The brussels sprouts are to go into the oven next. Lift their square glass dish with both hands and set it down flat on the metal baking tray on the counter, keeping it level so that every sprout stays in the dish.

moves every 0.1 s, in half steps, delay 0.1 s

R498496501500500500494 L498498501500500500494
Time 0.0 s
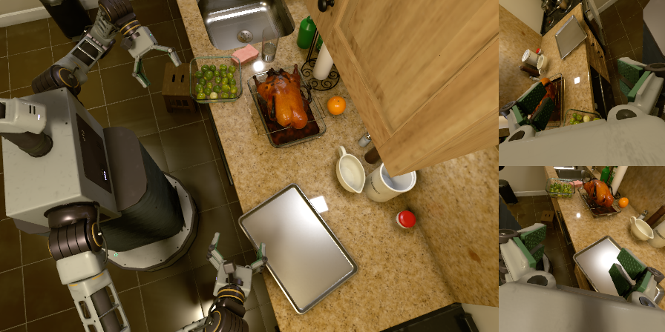C570 R498713274510555583597511480112e419744198 L436709406554557438416536460112e352754477

R497500510502500501500 L498500506499498502500
R495504524503500503489 L502502515499496504489
R493512550506500506500 L508508530498492508500
R491520579509502511494 L513514546496486513493
R488526595510504514500 L516518557495482517500
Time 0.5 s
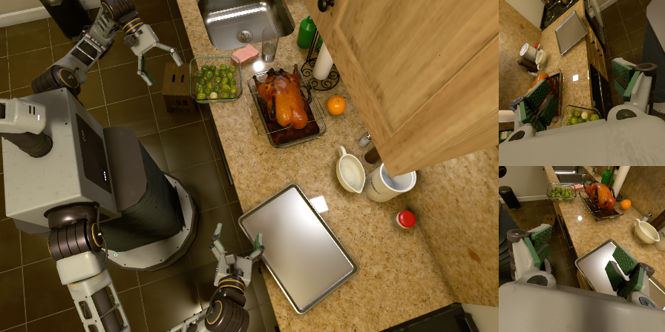C570 R497716283508552585597516481098e419744198 L438711411554559440416531455099e351754477

R486524600510506514493 L515520559495482517493
R484522600509508513500 L516520557495482517500
R482522599506510514494 L516520557495482517494
R485518577505508512500e511450491 L511516547496484513500
R490508547503506505500 L506510529498490508500
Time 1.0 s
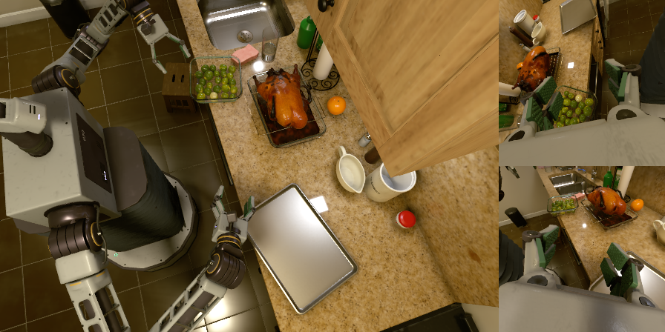C570 R493723310506547588592531477083e422738197 L443717427554564445421514440083e346753477

R493504529501506502500 L504504516500494506500
R492504525501506504500 L502504513500494506500
R492504525501504504500 L502504515499494504500
R492502525501504502500 L502504515499494504500
R492504525501504502500e511482504 L502504515499496504500
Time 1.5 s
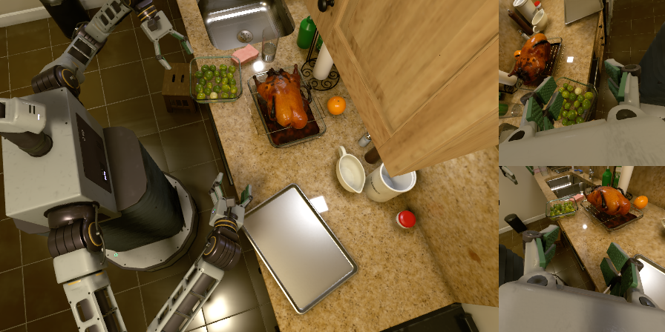C570 R492725319508547588589535473083e424728195 L444719432553566447425509435083e344752478

R492506527501504504494e520508510 L503504518498494506494
R492506533498506506500e528532517 L504506520498492508500
R490506539498508506500e534548525 L506508523498492508500
R490506541500508506500e535552530 L505508525498492506500
R488508540500506508494e535544530 L505510525498492506494
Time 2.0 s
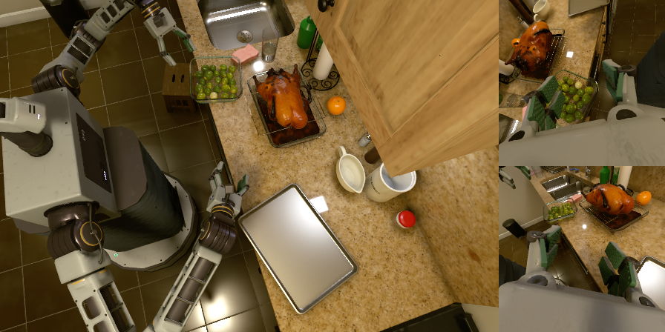C570 R490727329511548587586540468077e429731199 L446722438552569449429503430077e343750478

R486510552497510510500e545540539 L505510531497490510500
R483514568495514511500 L509514538496486513500
R480514580494516513494 L511520545496484513494
R476516587493518515500 L513522552495482515500
R474518592491522516494 L513524554495480517494
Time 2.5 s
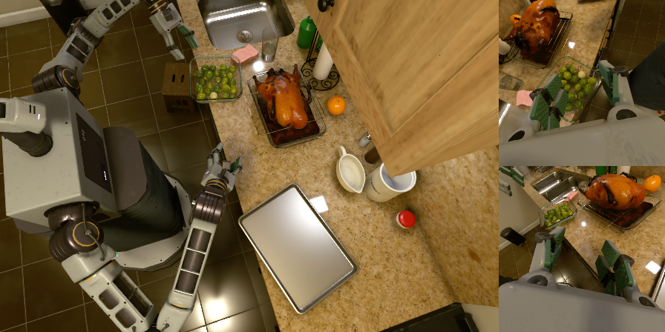C570 R485732349516554583575548454065e446744215 L449727450550573453440491421065e341747480

R473520594489524515500 L513526554495480517500
R474520592489524515494 L511526552495480515494
R472520592486524517500 L512526550495478517500e505486506
R472520590486526517493 L514528548495478517494e509488505
R473522588486526517500 L515528546495478517500
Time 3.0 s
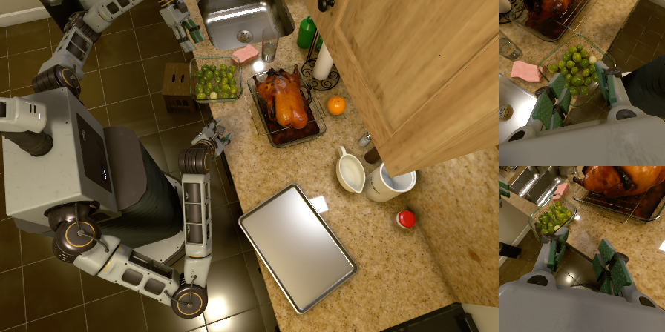C570 R478738373523565572556551435052e462748240 L453735464546578457457478412051e341743481

R473524588485526516494 L513528546495476517494
R472526585485528516500 L514530544495476517500
R472526584485528516500 L514534542495476517500
R473530582483528514500 L514536538495474517500
R473532580486528512500 L515536534495474517500
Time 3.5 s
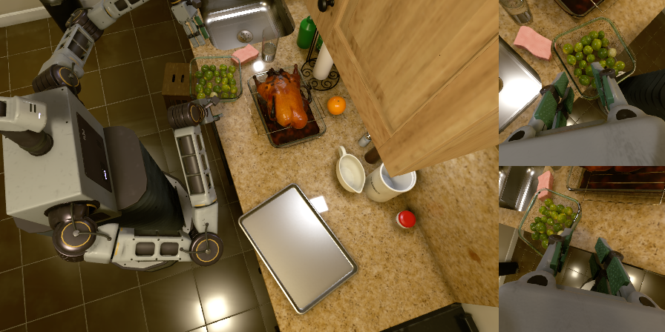C570 R471745398528579554529547417042e471746275 L457745477541583462483466408042e344740482

R476532570488526511500 L515534527495474515500
R480528557489522509500 L513530521496478513500
R487520536492516506500 L507520511499484510500
R493512517497508503500 L503510505500490506500
R496504505
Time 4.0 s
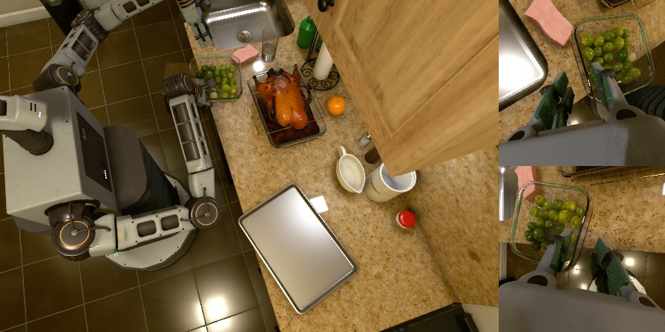C570 R466753414531587539508539408042e468743300 L461754484537586466506461408042e349742482

L499496496
L499496498500500500500
L499498498
hold
hold
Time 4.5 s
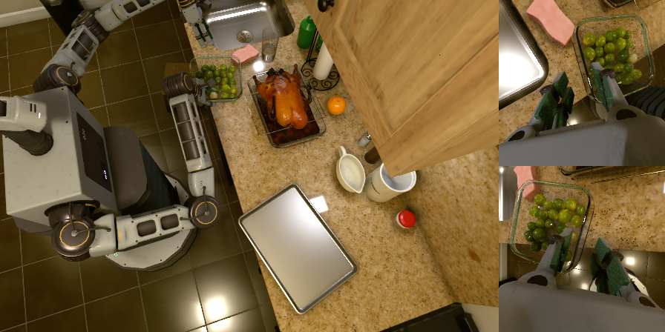C570 R466754415531587539507539408042e468743301 L461754484537587466507461408042e349742482

L497494495
R497494495 L495494494
hold
hold
hold
R506508502 L507508490
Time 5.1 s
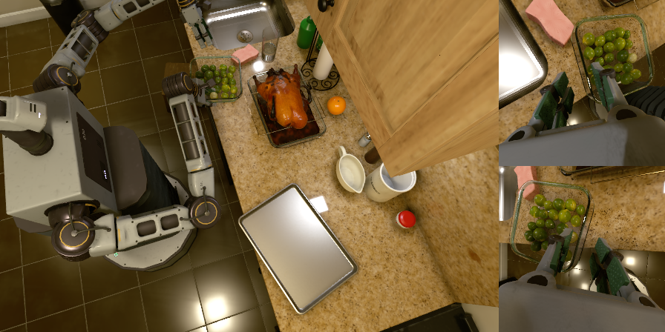C570 R466753415531587539507539408042e468743301 L461754484537587466507461408042e349742482

R512522508500502500500 L514522481
R519538514 L522538477
R521548519 L525548474
R518548518 L523550474
R514540515 L517540478
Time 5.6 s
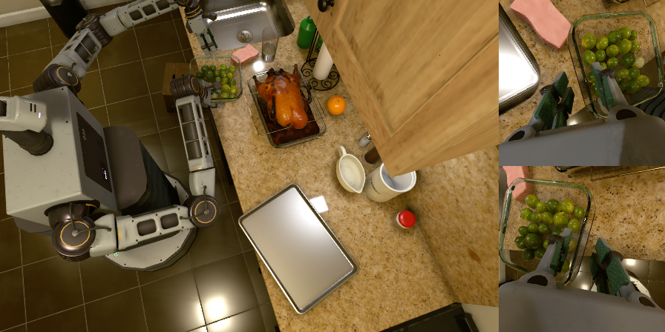C570 R471763419531587539506539408042e467746302 L466764479536587466507461408042e351745480

R508526509 L509526484
R503514505 L505514491
L502504494
hold
hold
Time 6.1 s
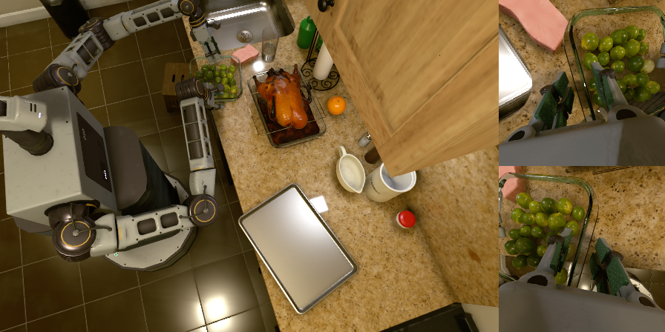C570 R473769421531587539506539408042e465748303 L469770477537587466507461408042e353749479

R499498498500500500460 L497496497500500500460
R499498498500500500460 L497496497500500500460
R499496498500500500462 L498496499500500500460
L498496499500500500466
hold
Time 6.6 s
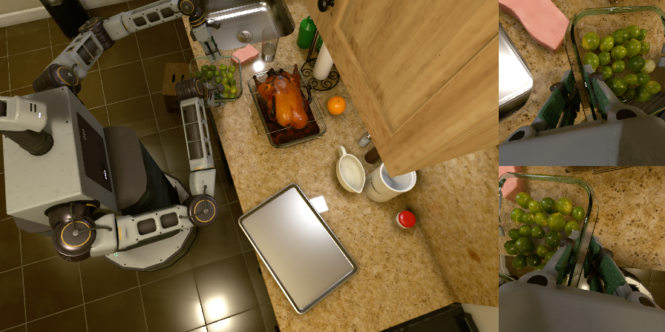C570 R473769421531587539506539408018e465748303 L469770477536587466507461408018e353748479

hold
hold
hold
R499484498 L499484496
R498470499 L499470496
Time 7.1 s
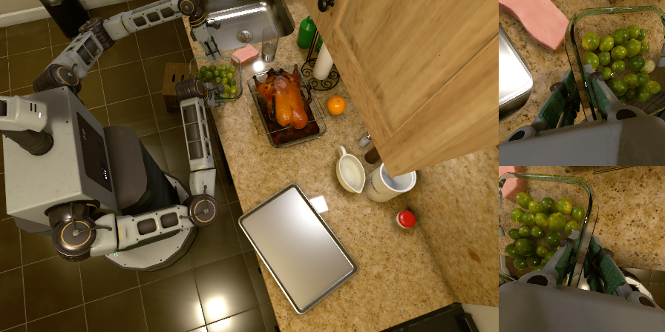C570 R473769421531587539506539408018e465748302 L469770477536587466507461408018e353748479

R498446499 L497446495
R496432499 L495432494e523494501
R496434499 L497434495
R498446499 L497446495
R498466499 L499466496
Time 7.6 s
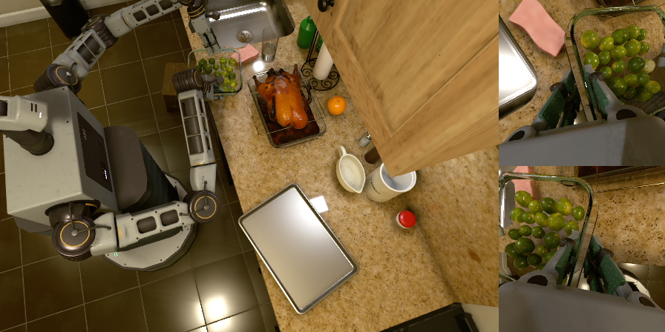C570 R473757421531587538506538408018e467743305 L469758477536587466507461408018e356746480

hold
hold
L497490495
R497488497
R497486491 L496486486501500498500
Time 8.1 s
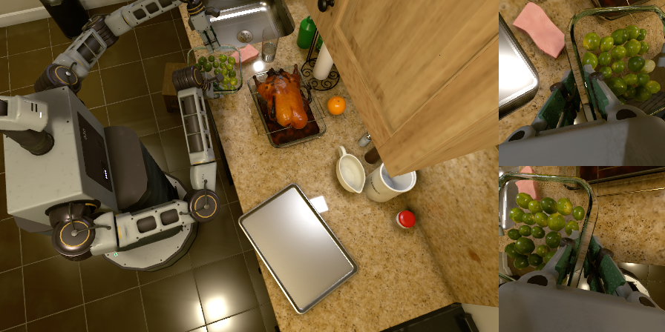C570 R473755421531587538507538408018e467741305 L469756477536587466507461408018e357746480

R496482480502498499500 L492482477
R497474463502496499500 L490476459501498498500
R496466444500496500500 L487468440501496498500
R496460424502494501500 L485462418501494498500
R500458406502492501500 L485460399500494500500
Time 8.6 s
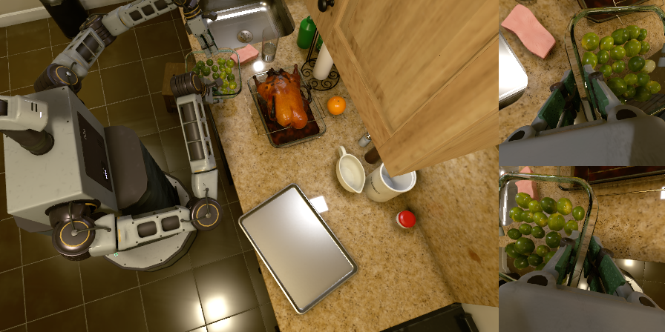C570 R473751412530587540510539408018e469741299 L467751467538587468510461408018e355745480

R506460399502492501500 L489462392498494499500
R508464398500494500500e505508422 L494466391498494499500
R512468399500494500500 L499470393498496499500e546518487
R517472398500494500500 L502474392498496499500e557520484
R522474396500494500500 L505476389499494498500e565518480
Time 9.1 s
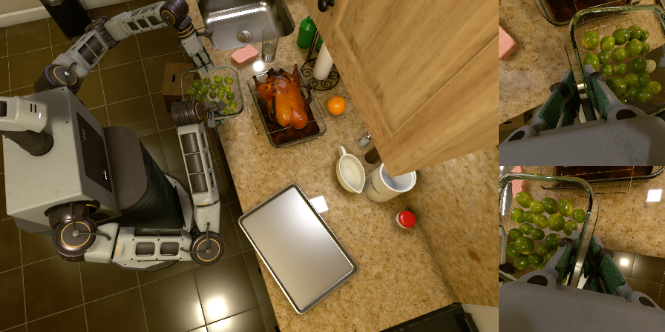C570 R476743384527587542517539409018e472744276 L466744439540587471517462409018e360746479

R523478396500494500500 L509478390499496498500
R528480396502494501500 L513480391499496498500
R530482394500496500500 L517482390498496499500
R534484397500496500500 L520484393498496499500
R537486399500496500500 L524488394499496498500
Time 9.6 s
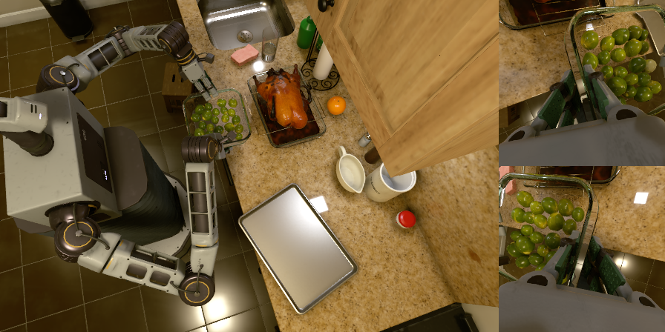C570 R484739355523587544523539411018e467744248 L471740409542587474524462411018e379749473

R541490400501496498500 L526490395499496498500
R545492401501496498500 L529492398498496499500
R549494402498496499500 L533494399498494499500e580500437
R550494405498496499500 L535496400499494498500e576500431
R553498408501496498500 L538498405499496498500
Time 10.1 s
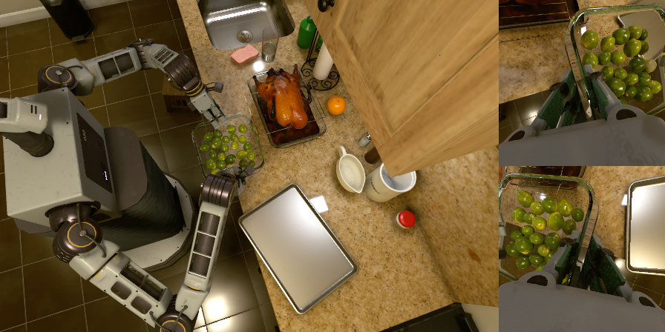C570 R498739329520587546530539413018e455742224 L481740381543587477530462413018e402749459

R555500410499496498500 L541500408499496498500
R559502411499496498500 L544502411499496498500
R562504414498496499500 L547502414499494498500
R565506417498496499500 L549506415499494498500
R566508420499496498500 L552508420499494498500
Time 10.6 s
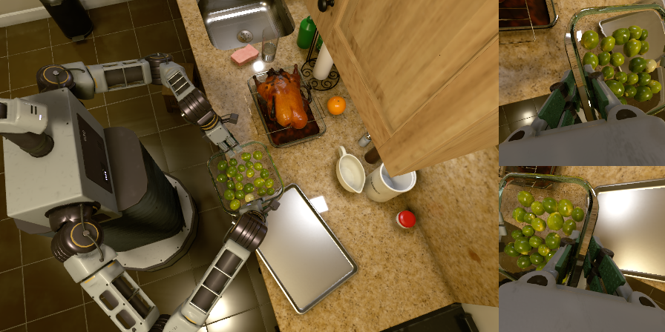C570 R517742302515586548537540416018e444737211 L496743353545587481537462415018e422745436

R570510423499496498500 L555510423499494498500
R571512426499496498500 L556512425499494498500
R574516431499496498500 L557514430499492498500
R574518435499496498500 L558516432499492498500
R576522437497496497500 L559520437496492499500
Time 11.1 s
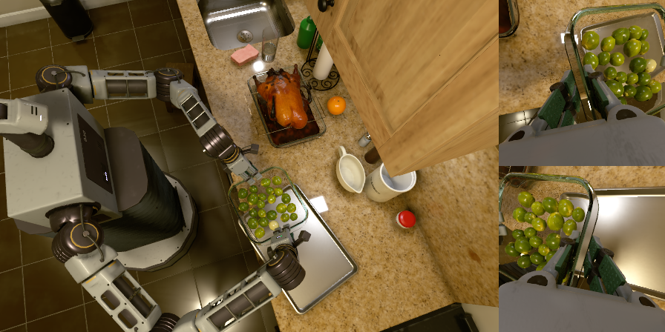C570 R539748283511586550544540420018e448738214 L513749331547587485544462418018e432740414

R574524443497494497500 L558522440497490497500
R565526451499494498500 L551522449499490498500
R554524460499494498500 L540520458499492498500
R541520469497496497500 L529518467499492498500e504478453
R528516477497496497500 L517514478499492498500e504476466
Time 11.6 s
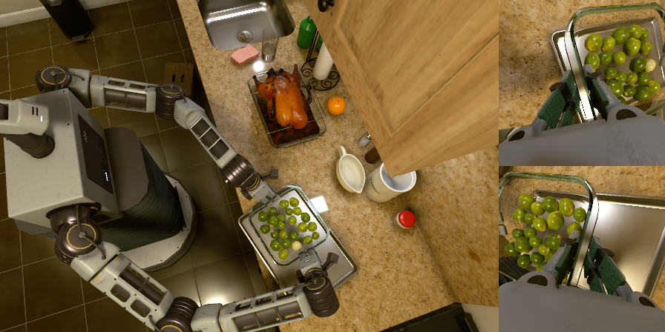C570 R556756271507586550550540424018e456737223 L526758317547587488550462422018e435736398

R515510486 L508508488499494498500e501486477
R507502492498500499500 L502500494499496498500e501490484
R501498496 L499496502e501494490
L498492506499498498500e502494494
hold
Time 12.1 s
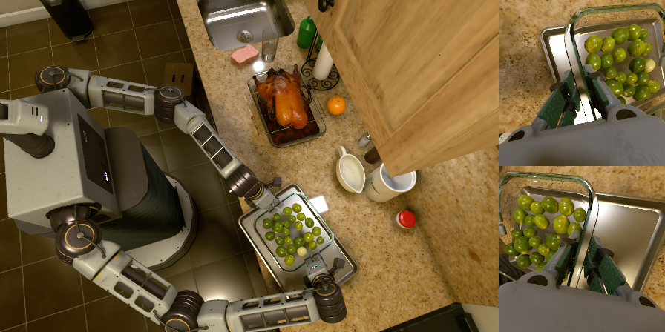C570 R560760268506586550553540425018e459737227 L529761313548587490552462424018e435732393

hold
R497498495 L499496502
R501504490498502499500 L501504496
R504516487 L502514492
R504524487 L502522492499496498500
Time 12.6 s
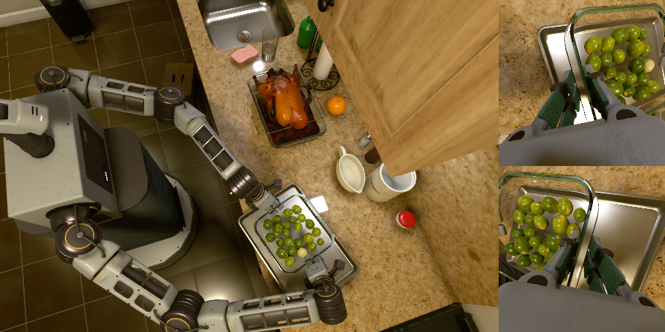C570 R561763266506586550553540425018e459737228 L530764311548587490552462424018e435732391

R500524492498502499500 L501522498
R497518497 L496518505
R496510501 L496510507
R496504501 L496502507
L498500508
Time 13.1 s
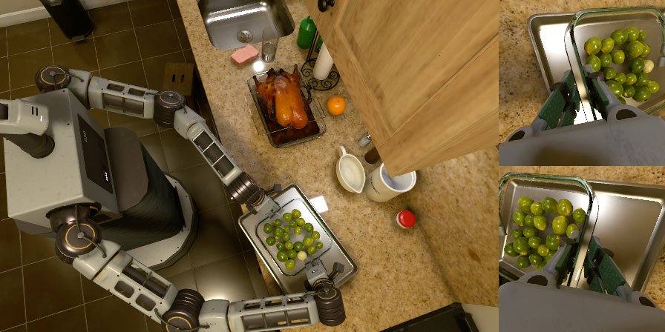C570 R562768265506586550553540425018e459738228 L530769309549587489553460425018e435735390

L498498508
hold
hold
R496500499501500498521 L498496508502500499521
hold
R496498501
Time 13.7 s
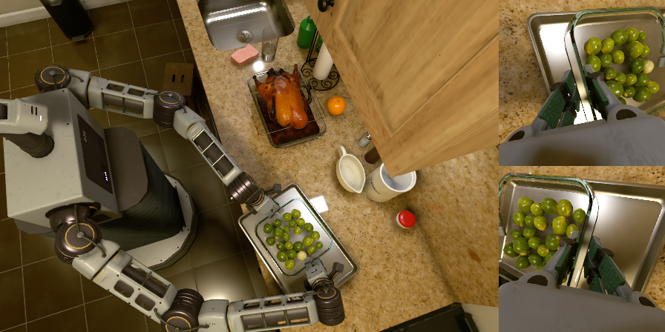C570 R562768265507586550553539425021e459738228 L530770309549586489553460425019e435735390

L498498506502500501500
hold
hold
R494488498 L493488504
R495474490 L484474504
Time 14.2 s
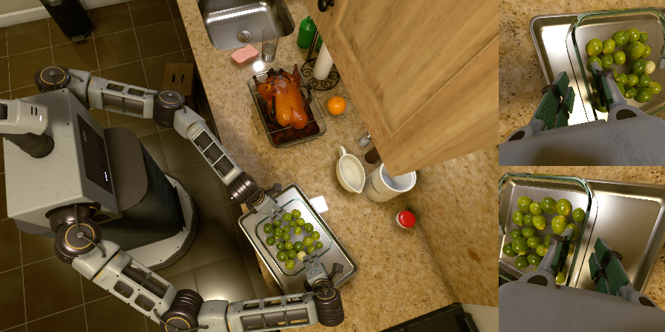C570 R562769265507586550553539425039e459738228 L530769310549587490553461425039e435734390

R493448481500500500511 L475452507500500500511
R490422472 L466426508
R490404465500500500540 L462406509500500500540
R490398465500500500540 L461398511500500500540
R492406472500500500540 L466406508500500500540
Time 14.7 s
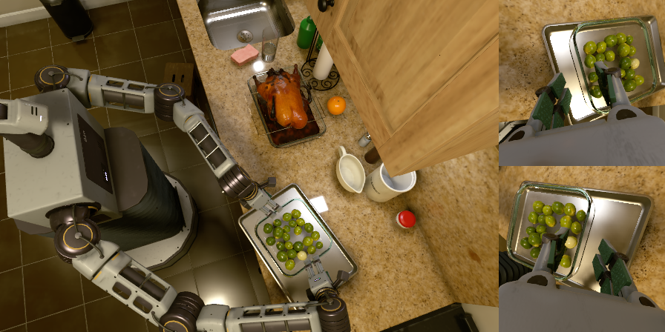C570 R561750257507586550553539425072e460729227 L523751312549586490553461425067e436728396

R493424481498500499531 L475424507500500500536
R495452490 L486452504
L493478502
hold
hold
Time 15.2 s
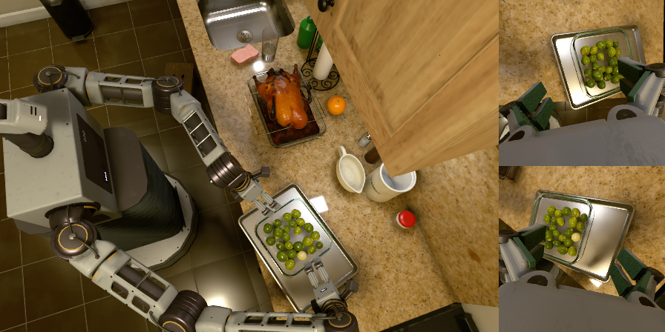C570 R560737253507587549553539425112e462724228 L518738313549586490553461425112e437723397

hold
R495494503
hold
R494494505 L496496505
R494494506 L496496507
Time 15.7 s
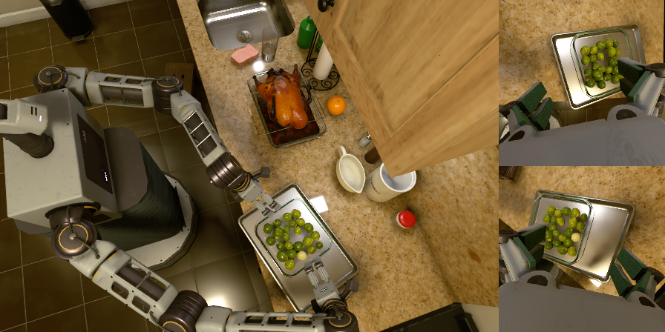C570 R560737253507587549553539425112e462724228 L518738313549586490553461425112e437723397

hold
hold
hold
hold
hold
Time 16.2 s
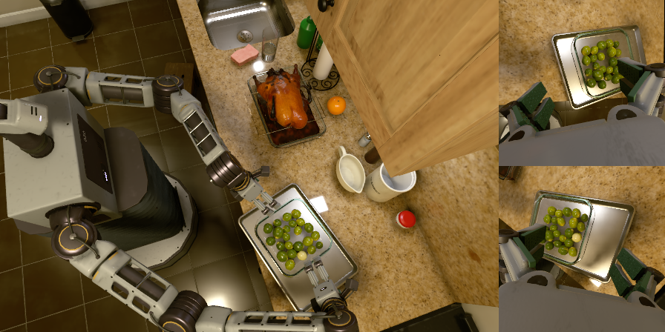C570 R560737253507587549553539425112e462724227 L518738313549586490553461425112e437723397

hold
hold
hold
R495496503
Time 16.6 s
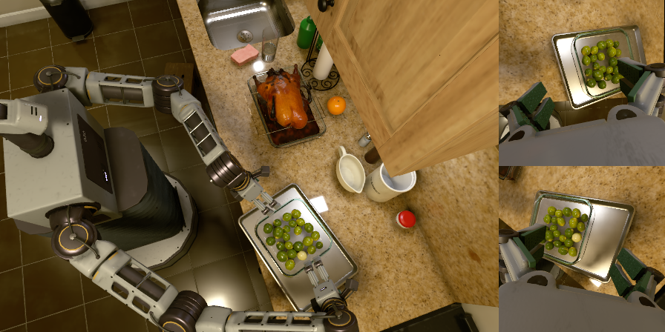C570 R560737253507587549553539425112e462724228 L518738313549586490553461425112e437723397

done
